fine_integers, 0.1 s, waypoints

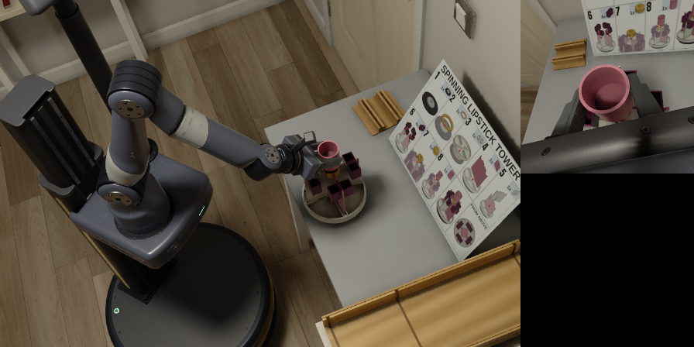R 454 311 227, 32 72 -62, 92 -40 0, 51. Base. Camera 989 -470 1636, -39 39 -83, 84 51 -15
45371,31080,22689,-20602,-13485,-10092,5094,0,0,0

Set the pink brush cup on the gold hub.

45405,30917,21870,-20600,-13483,-10096,4168,40,-68,0
